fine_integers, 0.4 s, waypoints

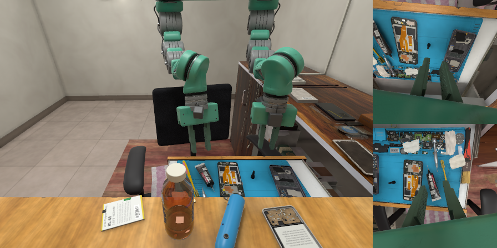R 694 -53 887, 32 12 -94, 35 -94 0, 34. L 660 144 881, 10 -2 -99, 12 99 0, 22. Base. Camera 1157 -54 1243, -87 -8 -49, -8 100 -2
69432,-5307,88744,-29873,-5316,-5229,3372,65988,14447,88110,1791,30331,-160,2234,0,0,0

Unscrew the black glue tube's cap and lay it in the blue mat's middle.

done
